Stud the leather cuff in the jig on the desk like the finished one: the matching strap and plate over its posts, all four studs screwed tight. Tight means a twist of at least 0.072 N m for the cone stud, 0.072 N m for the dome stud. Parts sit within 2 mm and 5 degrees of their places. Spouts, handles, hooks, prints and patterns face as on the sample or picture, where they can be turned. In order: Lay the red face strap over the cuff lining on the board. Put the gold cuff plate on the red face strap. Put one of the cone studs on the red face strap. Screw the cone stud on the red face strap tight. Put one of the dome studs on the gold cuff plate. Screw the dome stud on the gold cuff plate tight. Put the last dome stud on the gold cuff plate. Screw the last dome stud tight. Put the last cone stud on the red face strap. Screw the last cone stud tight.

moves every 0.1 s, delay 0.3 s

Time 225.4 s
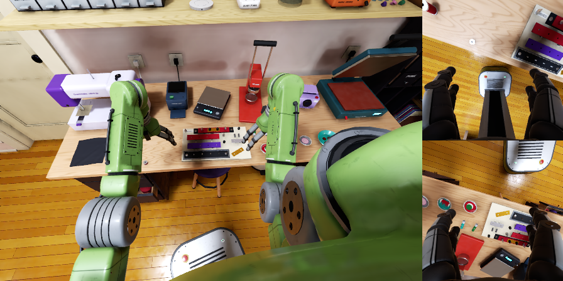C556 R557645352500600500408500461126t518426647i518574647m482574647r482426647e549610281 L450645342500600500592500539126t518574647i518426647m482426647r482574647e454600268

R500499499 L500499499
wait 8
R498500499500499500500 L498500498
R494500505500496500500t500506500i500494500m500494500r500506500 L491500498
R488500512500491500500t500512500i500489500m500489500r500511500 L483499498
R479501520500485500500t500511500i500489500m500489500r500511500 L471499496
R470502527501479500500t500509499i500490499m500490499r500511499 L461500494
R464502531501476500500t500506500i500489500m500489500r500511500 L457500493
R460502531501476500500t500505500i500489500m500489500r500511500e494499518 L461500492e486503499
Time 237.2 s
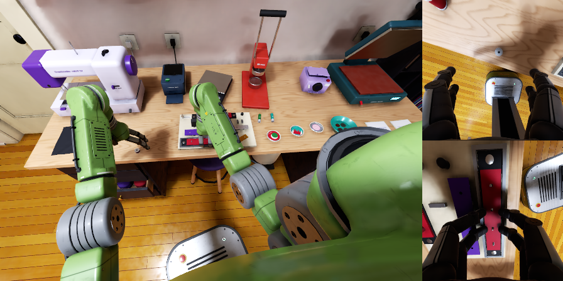C556 R499660360500600500505500400020t518482647i518518646m482518646r482483646e534615293 L425645338500600500592500539126t518574647i518426647m482426647r482574647e446601266

R515477501501491500500
R527481502500487500500
R541492503499485500500
R550500504499484500500e516500495
R552502504500484500500e515504495
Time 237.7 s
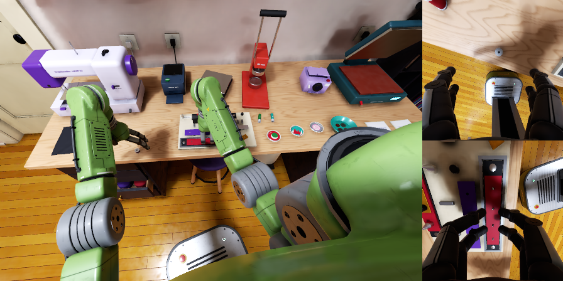C556 R502653361500600501511501401021t518482647i518518646m482518646r482482646e535611293 L425645338500600500592500539126t518574647i518426647m482426647r482574647e446601266

R549502504500484499500e513505497
R544501504500484499500e511502499
R536501502500485499500e509501500
R525500501500488499500e506503502 Le500499501
R514500501500492499500
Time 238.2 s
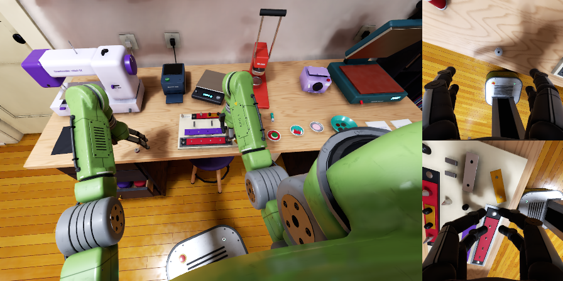C556 R527651364499600500540501408021t518482647i518518646m482518646r482482646e543610291 L425644338500600500592500539126t518574647i518426647m482426647r482574647e446600266

hold
hold
hold
R500500498
R500501499
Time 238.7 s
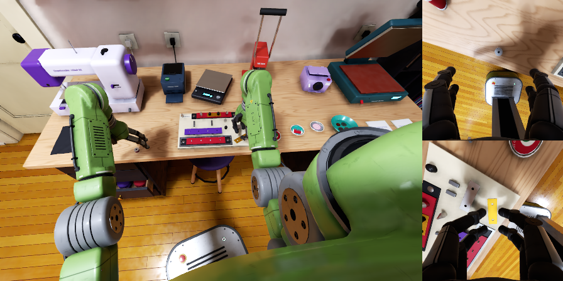C556 R539651365500600500556500417021t518482647i518518646m482518646r482482646e546610291 L425644338500600500592500539126t518574647i518426647m482426647r482574647e446600266

R500506499
R500511499
R500515499
R499516499
R500513499
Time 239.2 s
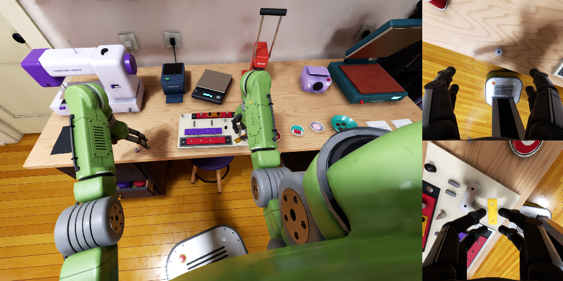C556 R539652365500600500556500417021t518482647i518518646m482518646r482482646e546611291 L425644338500600500592500539126t518574647i518426647m482426647r482574647e446600266

R500509499
hold
hold
hold
R500500499t500505500i500495500m500496500r500505500
